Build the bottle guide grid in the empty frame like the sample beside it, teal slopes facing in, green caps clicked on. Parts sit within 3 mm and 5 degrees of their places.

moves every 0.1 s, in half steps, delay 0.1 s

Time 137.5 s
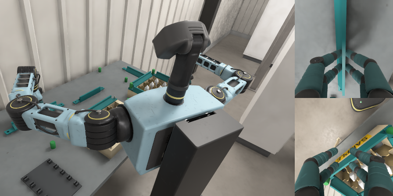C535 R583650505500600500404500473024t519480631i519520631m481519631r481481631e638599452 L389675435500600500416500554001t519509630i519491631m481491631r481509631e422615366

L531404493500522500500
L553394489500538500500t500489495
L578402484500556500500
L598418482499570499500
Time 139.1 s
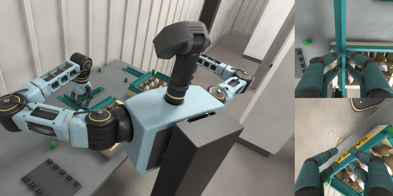C535 R583650505500600500404500473024t519480631i519520631m481519631r481481631e638599452 L452648425499600500557500582001t519508630i519491631m481491631r481509631e419608357

L614500479499582499500
L614500479499582499500
L614500479500582497500
L614500479500582497500e527494568
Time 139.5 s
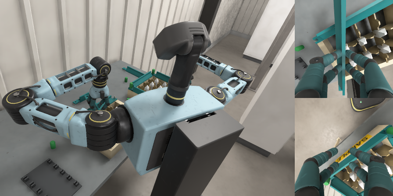C535 R583650505500600500404500473024t519480631i519520631m481519631r481481631e638600452 L472648422499600500589501545001t519508630i519491631m481491631r481509631e421608366

L613502477499582499500e534482572
L613504477499582499500e541482577
L613506477499584499500
L611510479499582499500
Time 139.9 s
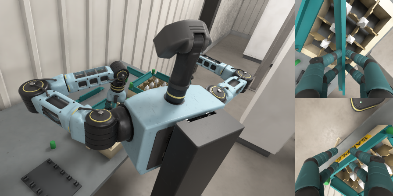C535 R583650505500600500404500473024t519480631i519520631m481519631r481481631e638599452 L492648419499600500600501497001t519508630i519491631m481491631r481509631e427606378

L603514481500574497500
L588520483500564497500
L566524485500548497500
L541524489499532499500
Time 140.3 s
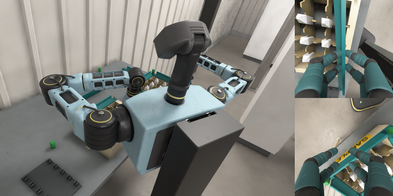C535 R583650505500600500404500473024t519480631i519520631m481519631r481481631e638599452 L509651417499600500590501455001t519508630i519491631m481491631r481509631e436607391

L520516492
L507508496500506497500
hold
hold
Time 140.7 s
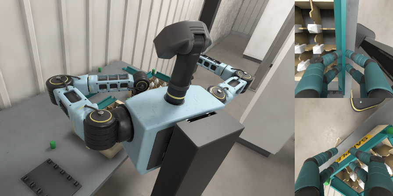C535 R583650505500600500404500473024t519480631i519520631m481519631r481481631e638599452 L513654416500600500585500447001t519508630i519491631m481491631r481509631e440608395

L500498497
hold
L502504496501502504500
L500510494503502509500
L499516496
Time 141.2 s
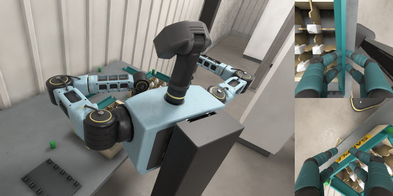C535 R583650505500600500404500473024t519480631i519520631m481519631r481481631e638599452 L513655416499600500584501446001t519508630i519491631m481491631r481509631e440609395

L499520496
L499526496
L499530496
L500530497
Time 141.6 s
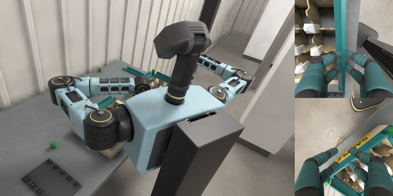C535 R583650505500600500404500473024t519480631i519520631m481519631r481481631e638599452 L513659416496600501584504446001t519508630i519491631m481491631r481509631e441609396

L500526497
L500516497
hold
hold
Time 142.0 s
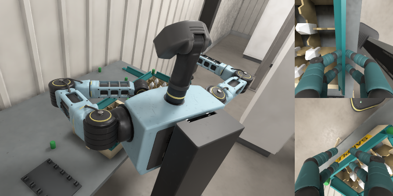C535 R583650505500600500404500473024t519480631i519520631m481519631r481481631e638599452 L513663416496600501584504446001t519508630i519491631m481491631r481509631e441612395

hold
R501498499 Lt500495498i500510496m500511495r500489495
R503500503 Lt500499500i500501500m500501500r500499500
L499496499t500502500i500498500m500498500r500502500
L499492499t500504500i500496500m500496500r500504500
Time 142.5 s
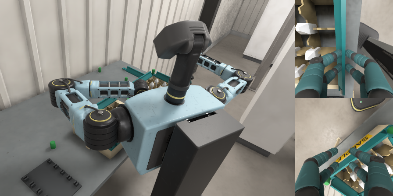C535 R584650505500600500404500473024t519480631i519520631m481519631r481481631e638599452 L513663416496600501584504446004t519509631i519489631m481490632r481510632e441612395

L499484499t500506499i500495499m500494499r500507499
L499474499500498500500t500506500
L493460507500488500500t500503501i500497500r500503500
L485450519500474500500t500505501i500495500m500495500r500505500
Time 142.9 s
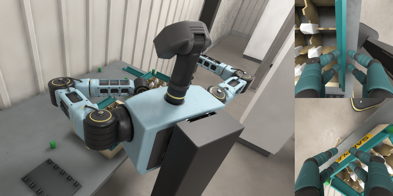C535 R584650506500600500404500473024t519480631i519520631m481519631r481481631e638599452 L513660416496600501584503446015t519516630i519485631m481484631r481516631e441611395

L472452537500454500500
L463462554500438500500
L455474563500428500500
L454484565501426499500
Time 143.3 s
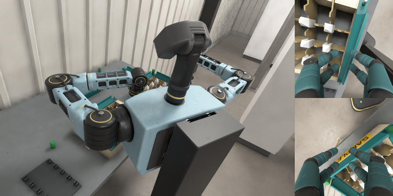C535 R584650506500600500404500473024t519480631i519520631m481519631r481481631e638599452 L508652423497600499596503472023t519520631i519481631m481480631r481520631e440607395

L454490565501424499500
L455492563501424499500
L455494563503424500500
L455496563503424500500
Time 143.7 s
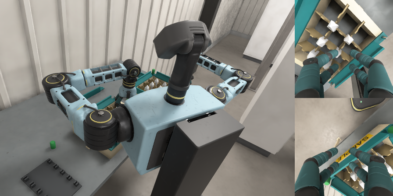C535 R584650506500600500404500473024t519480631i519520631m481519631r481481631e638599452 L500650435498600498598502518023t519520631i519480631m481480631r481520631e438606393

R500498497 L454498565503424500500
L454500565503424500500
L454500565503424500500
L455500563503424500500
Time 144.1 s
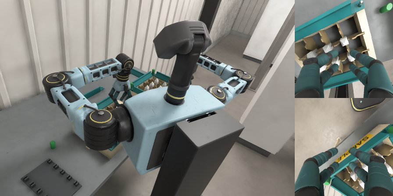C535 R584650506500600500404500473024t519480631i519520631m481519631r481481631e638599452 L492650447499600498580502561023t519520631i519480631m481480631r481520631e438606394

L455498563503424500500
L455498563503426503500
L454498565503426503500
L454500565503424503500
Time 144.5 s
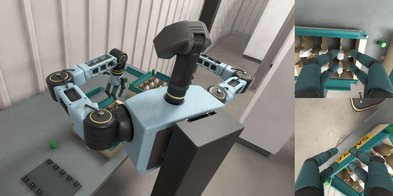C535 R584650506500600500404500473024t519480631i519520631m481519631r481481631e638599452 L484650458500600498544502590023t519520631i519480631m481480631r481520631e441605396

L455500563504424502500
L457500562504426502500
L460500557504432502500
L464498550504440502500
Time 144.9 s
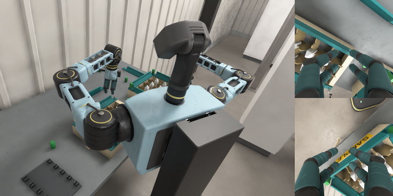C535 R584650506500600500404500473024t519480631i519520631m481519631r481481631e638599452 L476650470500600499500501600023t519520631i519480631m481480631r481520631e445604399

L475498537503454500500
L482498525501468501500
L490500512
hold
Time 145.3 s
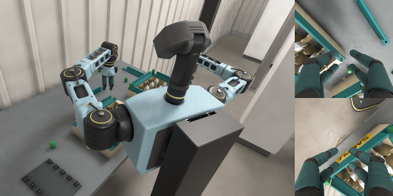C535 R584650506500600500404500473024t519480631i519520631m481519631r481481631e638599452 L471650477501600499473501596023t519520631i519480631m481480631r481520631e450603403

hold
hold
hold
B502496504
B504489512
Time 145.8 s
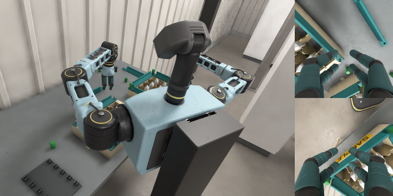C535 R584650506500600500404500473024t519480631i519520631m481519631r481481631e638599452 L471650477500600499472500596023t519520631i519480631m481480631r481520631e451603403

B508480521
B511473529
B515466536
B518459544
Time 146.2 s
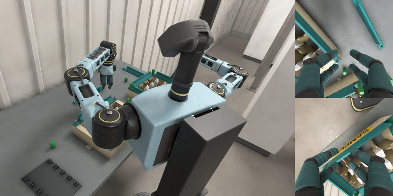C535 R579650515500600500406500466024t519480631i519520631m481519631r481481631e638599463 L469650479500600500466500594023t519520631i519480631m481480631r481520631e454603405

B521453550
B523448555
B525445559
B527442563
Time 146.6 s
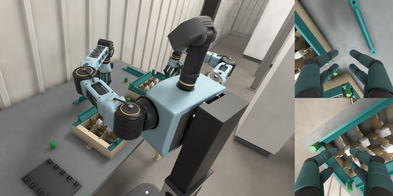C535 R568650537500600500412500453024t519480631i519520631m481519631r481481631e634599492 L464650485500600500452500588023t519520631i519480631m481480631r481520631e460603409

B528440565
B528439566
B528440566
B527441564
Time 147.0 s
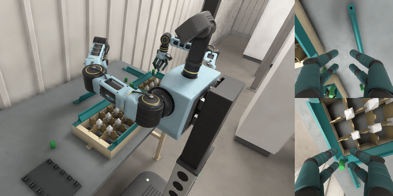C535 R548650562500600500423500437024t519480631i519520631m481519631r481481631e622599530 L456650491500600499436500577023t519520631i519480631m481480631r481520631e467603415

B526444561
B524447557
B522452552
B519457546
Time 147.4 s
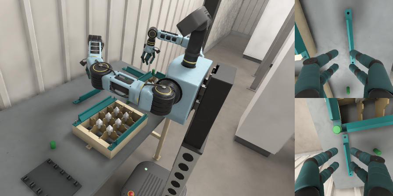C535 R527650581500600500435500424024t519480631i519520631m481519631r481481631e604599563 L448650495500600499424501564023t519520631i519480631m481480631r481520631e472603421

B516463539
B512470532
B509478524
B506486516
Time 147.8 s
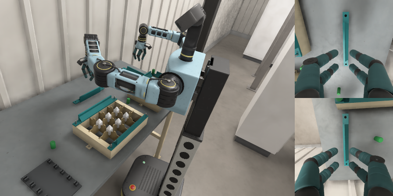C535 R512650591500600500444500417024t519480631i519520631m481519631r481481631e589599583 L443650497500600499417501556023t519520631i519480631m481480631r481520631e475603426

B503493507
hold
hold
hold
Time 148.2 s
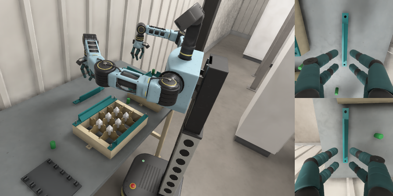C535 R509650592500600500445500416024t519480631i519520631m481519631r481481631e585599587 L442650496500600500416500554023t519520631i519480631m481480631r481520631e476603428

hold
hold
hold
hold
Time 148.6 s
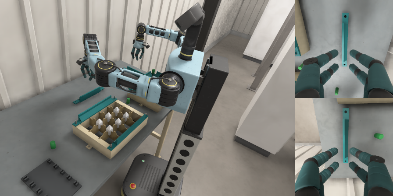C535 R509650592500600500445500416024t519480631i519520631m481519631r481481631e585599587 L442650497500600499416501554023t519520631i519480631m481480631r481520631e476603428

hold
L504518496
L506540495
L506564495
L506574495
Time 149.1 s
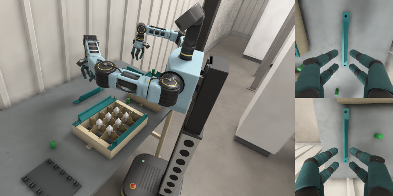C535 R509650592500600500445500416024t519480631i519520631m481519631r481481631e585599587 L443653496500600499416500554023t519520631i519480631m481480631r481520631e476604428

L506576495
L503572494501500501500
L502566496
L503564497t500495500i500504500m500505500r500495500
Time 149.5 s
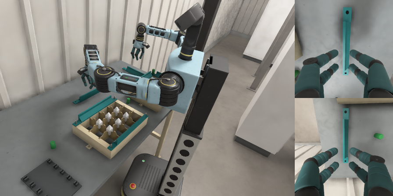C535 R509650592500600500445500416024t519480631i519520631m481519631r481481631e585599587 L443666496500600499416501554023t519520631i519480631m481480631r481520631e476610427

L503554497
L503542497t500495500i500504500m500505500r500495500
L503524497t500495500i500504500m500505500r500495500
Lt500495500i500504500m500505500r500495500
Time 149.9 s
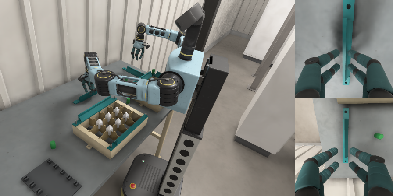C535 R509650592500600500445500416024t519480631i519520631m481519631r481481631e585599587 L443676496500600500416500554015t519515631i519484631m481484631r481516631e477615427

Lt500495500i500504500m500505500r500495500
Lt500494500i500504500m500505500r500495500
Lt500494500i500504500m500505500r500495500
L500498497t500500499i500502500m500501499r500497500
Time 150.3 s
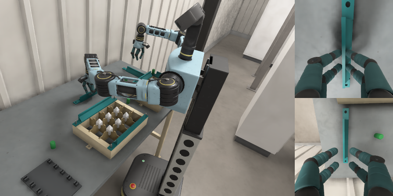C535 R509650592500600500445500416024t519480631i519520631m481519631r481481631e585599587 L443678496500600500416500554005t519509632i519488631m481489632r481511631e477615427

L500488497t500495497i500507497m500509496r500493497
L500474497t500490495i500514493m500516492r500486493
L502450496t500486493i500519490m500521489r500481489
L502428496t500487494i500518491
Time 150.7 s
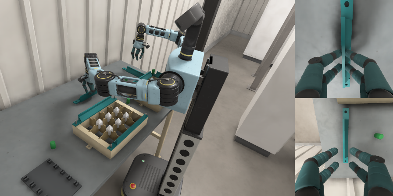C535 R509650592500600500445500416024t519480631i519520631m481519631r481481631e585599587 L443676496500600500416500554002t519508631i519489631m481490631r481509631e477615427

L504402493500502500500t500488494r500482490
L505384490500504500500
L506378478500510500500
L510384461499516499500
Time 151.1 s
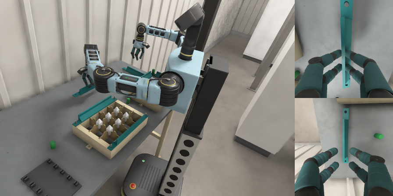C535 R509650592500600500445500416024t519480631i519520631m481519631r481481631e585599587 L443661495499600500416499555001t519507630i519490630m481491631r481508631e475608425

L518418428499532499500
L524454399499546499500
L529484378500554497500
L530496371500558497500
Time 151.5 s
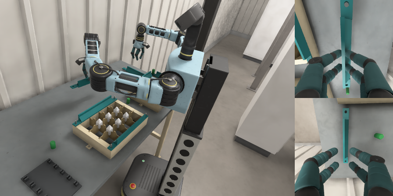C535 R509650592500600500445500416024t519480631i519520631m481519631r481481631e585599587 L446646486499600500426499568001t519507630i519490630m481491631r481508631e473602414

L533500371499560499500
L533500371499560499500
L532500372499560499500
L530500371497558497500
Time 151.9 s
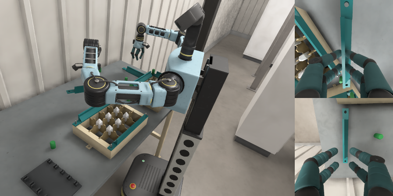C535 R509650592500600500445500416024t519480631i519520631m481519631r481481631e585599587 L451645464499600501455498589001t519507630i519490630m481491631r481508631e474603391

L530500371497560497500
L532500370499560499500
L533500371499560499500
L533500371499558499500
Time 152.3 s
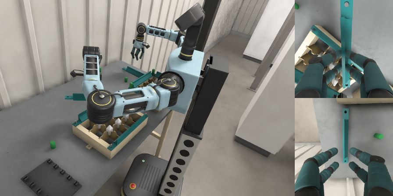C535 R509650592500600500445500416024t519480631i519520631m481519631r481481631e585599587 L457645442499600501489499599001t519507630i519490630m481491631r481508631e483604370

L532500372499558499500
L532500372499560499500
L530502371497560500500
L530506377497558500500
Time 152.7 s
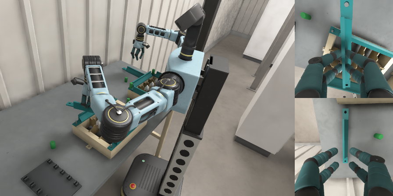C535 R509650592500600500445500416024t519480631i519520631m481519631r481481631e585599587 L462645420499600501524499597001t519507630i519490630m481491631r481508631e499603353

L526526399497546500500
L520546427497532497500
L510554461499518499500
L505546482
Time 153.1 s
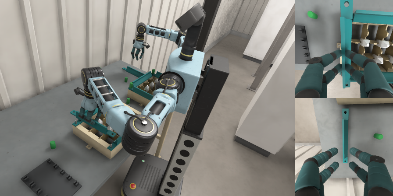C535 R509650592500600500445500416024t519480631i519520631m481519631r481481631e585599587 L467649402499600501551500586001t519507630i519490630m481491631r481508631e516600343

L503526494
L503510497
hold
hold
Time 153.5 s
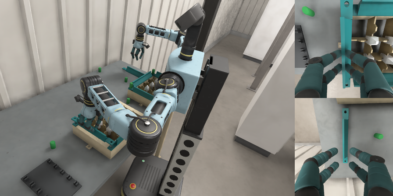C535 R509650592500600500445500416024t519480631i519520631m481519631r481481631e585599587 L467655399500600501554500584001t519507630i519490630m481491631r481508631e518600342

Lt500489495
R501502499
R504518499 L503504503499502499500
R509540497 L504510504500504497500
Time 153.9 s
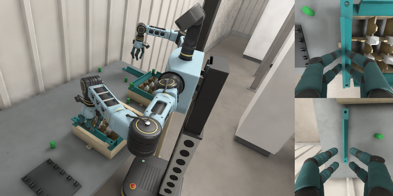C535 R509650592500600500445500416024t519480631i519520631m481519631r481481631e585599587 L467655399500600500554500584001t519507630i519490630m481491631r481508631e518600342

R511562498 L504518504
R512576495 L501520501
R509578495 L503524500
R506572497 L501526499
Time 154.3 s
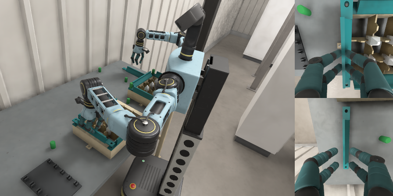C535 R510661591501600500445501416024t519480631i519520631m481519631r481481631e586601587 L467659400501600500555499583001t519507630i519490630m481491631r481508631e517601342

R504568499 L501524499
R503564500t500504500i500496500m500496500r500504500 L501518499
R501554499
R501542499t500504500i500496500m500496500r500504500
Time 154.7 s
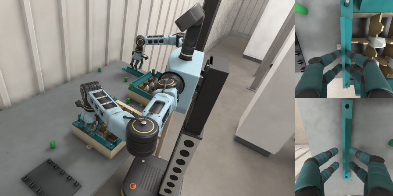C535 R510674591501600500445500416020t519482631i519518631m481518631r481482631e585602587 L467663400501600500556499583001t519507630i519490630m481491631r481508631e517601342

R501524499t500504500i500496500m500496500r500504500
Rt500504500i500496500m500496500r500504500
Rt500504500i500496500m500496500r500504500
Rt500504500i500496500m500496500r500504500
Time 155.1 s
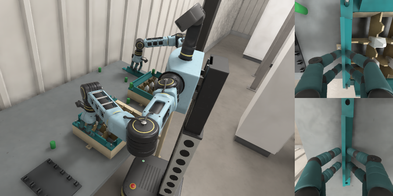C535 R510678591500600500445500416011t519487631i519514631m481513631r481487631e584603587 L467663400501600500555499583001t519507630i519490630m481491631r481508631e517601342

Rt500504500i500496500m500496500r500504500 Li500519490
Rt500504500i500496500m500496500r500504500
Rt500499500i500495500m500501500r500499500
R501498501t500504498i500494497m500493497r500506497 L501500501
Rt500509496i500487494m500486494r500514494
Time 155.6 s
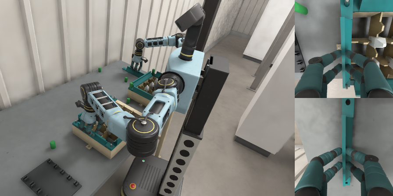C535 R510678591500600500445500416004t519490631i519510631m481511631r481489631e584603587 L467663400501600501555499583001t519507630i519490630m481491631r481508631e517601342

Rt500513494i500483491m500481491r500520491
Ri500483491r500518491
hold
hold
R501488499 Lt500495498i500510496m500510496r500491496
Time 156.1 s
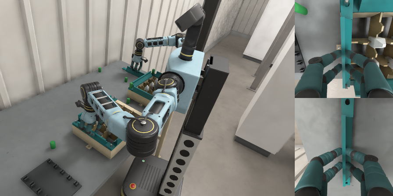C535 R510678592500600500445500416001t519491630i519509631m481509631r481491630e584603587 L467663400501600500555499583001t519507630i519490630m481491631r481508631e517601342

R501474499 Lt500501500i500501500m500501500r500501500
R501450499 L501496499t500502500i500498500m500498500r500502500
R501428499 L503494500t500504500i500496500m500496500r500504500
R502402496 L503486500t500506500i500494500m500494500r500505500
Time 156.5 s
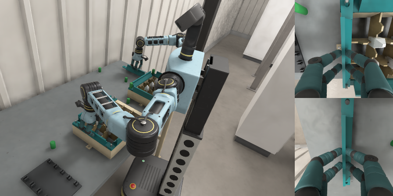C535 R510673591500600500445500416001t519491630i519509631m481509631r481491630e585603587 L467663400501600500555499583006t519510631i519488631m481489631r481511631e517601342

R502384493 L501476499t500506500i500494500r500505500
R502374487 L486466494i500498500m500497500
R501376475 L468462489500498500500t500506500i500496500m500495500r500506500
R499402446 L438470481500496500500t500511500i500491500m500489499r500511500
